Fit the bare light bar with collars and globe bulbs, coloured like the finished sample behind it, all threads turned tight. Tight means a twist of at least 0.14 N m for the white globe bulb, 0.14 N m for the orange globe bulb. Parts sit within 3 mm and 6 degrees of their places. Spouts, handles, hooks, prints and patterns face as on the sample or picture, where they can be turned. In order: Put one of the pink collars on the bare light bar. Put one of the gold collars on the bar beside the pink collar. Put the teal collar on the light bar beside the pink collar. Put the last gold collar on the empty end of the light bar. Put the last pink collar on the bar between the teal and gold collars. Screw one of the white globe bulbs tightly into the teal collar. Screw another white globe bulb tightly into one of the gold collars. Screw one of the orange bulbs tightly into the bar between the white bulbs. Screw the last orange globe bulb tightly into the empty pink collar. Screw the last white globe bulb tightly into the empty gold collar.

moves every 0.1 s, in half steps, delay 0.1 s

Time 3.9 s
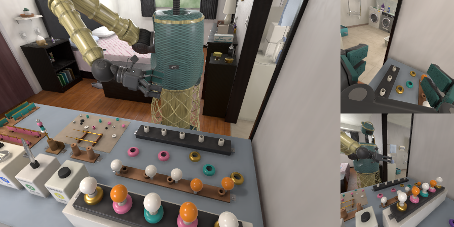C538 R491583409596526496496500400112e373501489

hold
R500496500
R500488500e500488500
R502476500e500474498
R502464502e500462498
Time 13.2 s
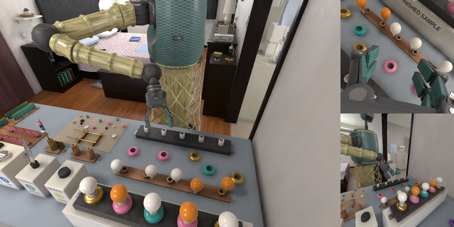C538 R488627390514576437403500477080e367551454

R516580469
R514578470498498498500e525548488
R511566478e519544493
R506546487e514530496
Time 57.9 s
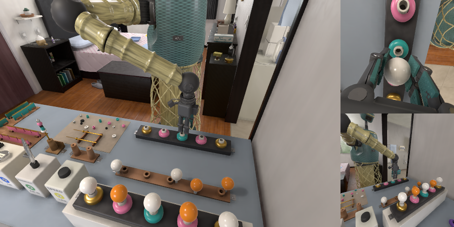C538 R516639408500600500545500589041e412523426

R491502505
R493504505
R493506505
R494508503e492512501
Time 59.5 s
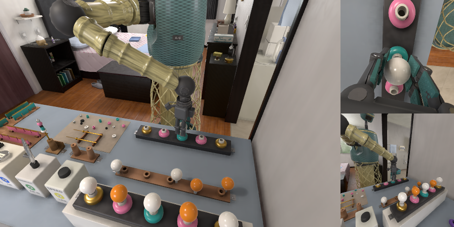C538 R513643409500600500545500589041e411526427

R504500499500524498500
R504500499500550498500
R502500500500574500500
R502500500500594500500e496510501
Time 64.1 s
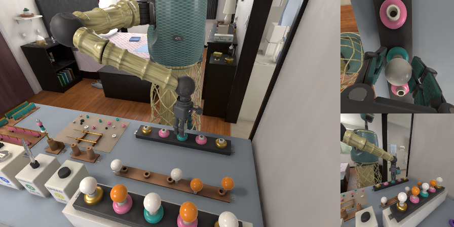C538 R514644409500600500455500411054e406535428

R500502500500398500500e502494498
R502498500500400500500
R500500500498400500500
R500500500498398500500e506488499
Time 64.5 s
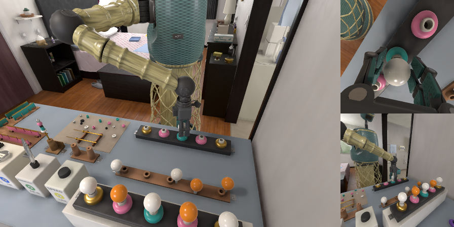C538 R514644409500600500520500402054e407534428

R500498500500400500500
R500498502500400500500
R502496500498398500500
R502500502498398502500e506490497
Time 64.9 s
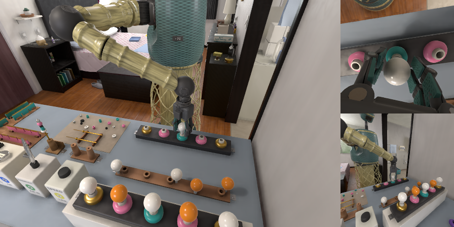C538 R513644409501600500582499443054e408531427

R500500500500400502500
R500502500500398500500
R500502500500398500500e502496500
R500498500500400500500
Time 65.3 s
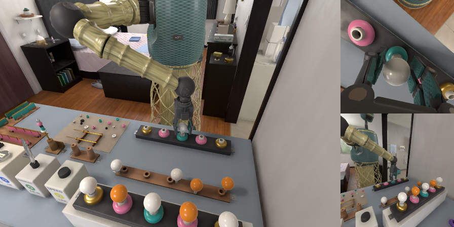C538 R514644409500600500597500525054e410528427

R500498500500400500500
R500498500498402500500
R500500500498418500500
R502500500500438500500
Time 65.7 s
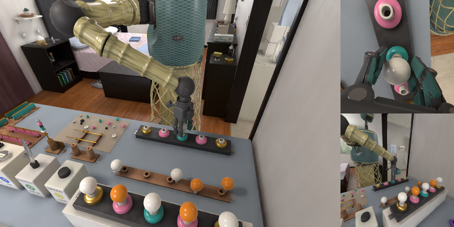C538 R513644409500600500563500578054e410526427

R502500502500466500500
R500500502
hold
hold
R500500500500506500483
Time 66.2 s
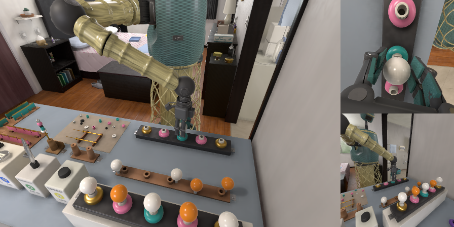C538 R513644409500600500545500589054e411525427

R500500500500516500500
R500500500500538500500e494512501
R502500502500560500500
R502500502502580500500
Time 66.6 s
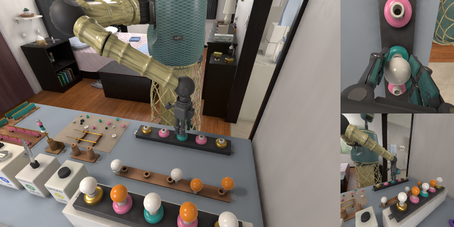C538 R513644409500600500562500578041e410527427

R502500502502594500495
R502500502500600500500e496510501
R502500502502602500500
R502500502502602498500
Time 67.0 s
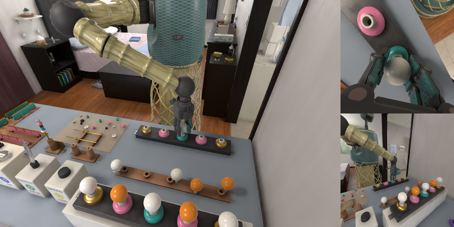C538 R513644409500600499596500530041e410528427

R502500502502602498500e490516503
R502500502502604500500
R502500502500602498500
R502500502500602498500e492516501
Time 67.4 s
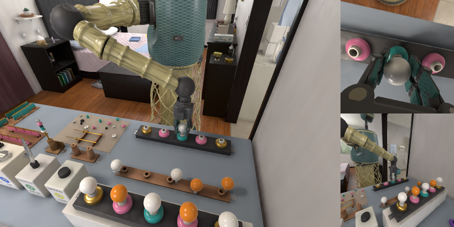C538 R513644409500600500589500455041e409530427

R502500502502602498500
R502500502502602498500
R504500501500602498500
R504500501500602500500e492520501
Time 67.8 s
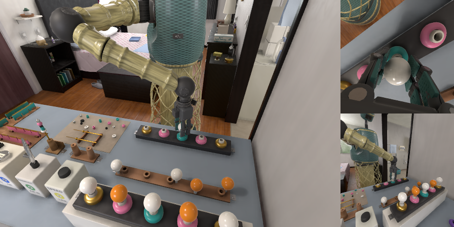C538 R513644409500600500534500406041e407532427

R504500501500602498500
R504500501500602498500
R504500501502602498500
R504500501502602498500
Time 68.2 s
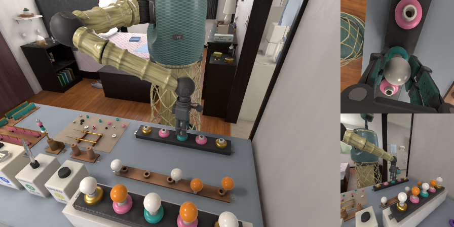C538 R513644409500600500459499409041e406536428

R502500502502602500500e494520503
R502500502502602498500
R502500500502602498500
R504500499502602498500e494518503
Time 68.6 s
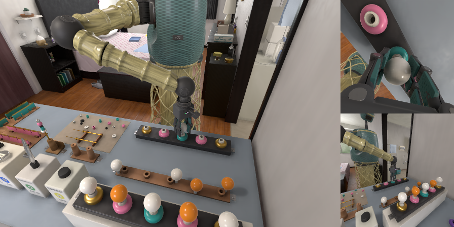C538 R513644409500600500404500471041e405539428

R504500499500600498500
R504500499500582498500e489522506
R502500500502560498500
R502500500500534498500
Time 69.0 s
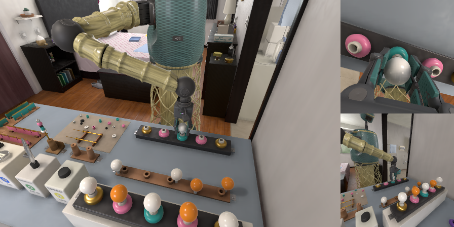C538 R513644409499600500405499531041e404542429

R502500500500512498500
hold
hold
R502500500500494498513
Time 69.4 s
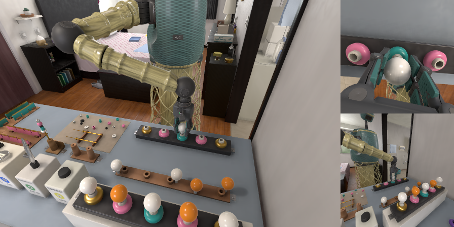C538 R513644409500600500411500545041e403543429

R502500500500484498500
R502500500500462498500
R500500500500440500500
R500500502500420500500
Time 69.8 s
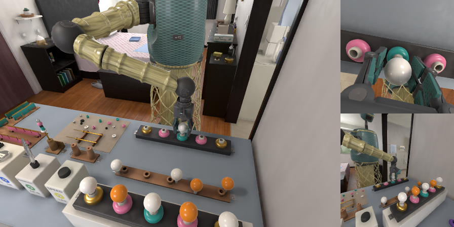C538 R513644409500600500405500532054e404542429

R502500502500406500500e506488497
R502498500500400500500
R500498500500398500500
R500498500498398498500e500488500
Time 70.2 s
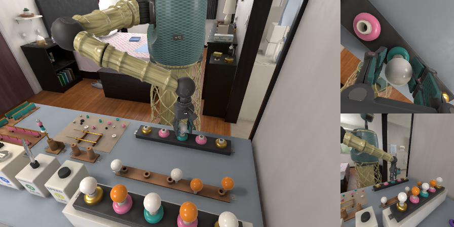C538 R514644409500600500406500466054e405539428

R500500500498400498500
R500500500500400500500
R500500500500398502500e507488495
R500498500498398500500
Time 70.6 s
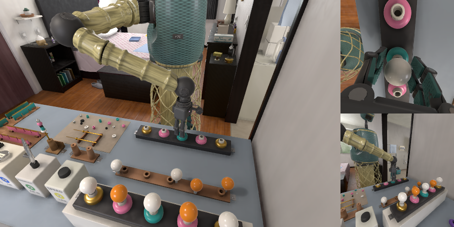C538 R513644409501600500455500411054e406536428

R500500502500398500500
R500498500500398500500
R502500500500400500500e506490499
R502500500498400500500
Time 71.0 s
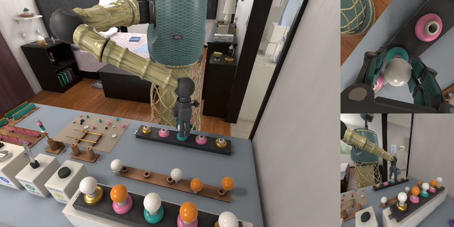C538 R513644409500600500530500405054e408533427

R500500502498398500500
R500496500500398500500
R500502502500400502500e504494497
R502500500498400500500
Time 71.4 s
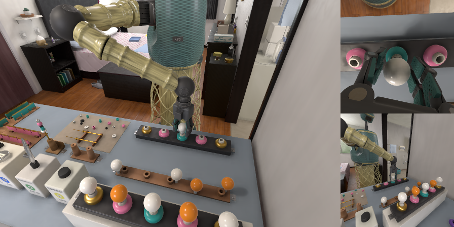C538 R513644409501600500587499452054e409530427

R500500500500400500500
R500502500500398500500
R500498500498398500500e504492499
R500500500498400500500
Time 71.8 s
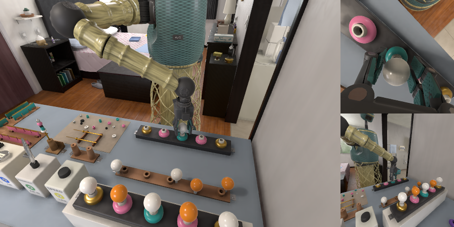C538 R514644409501600500597499525054e410528427

R500498500500404500500
R500498500500418500500
R502500500498438500500e500498500
R502500502500466500500
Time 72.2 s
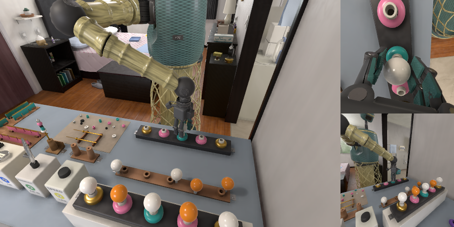C538 R513644409501600500558500582054e411526426

hold
hold
R500500500
R500500500500502500483
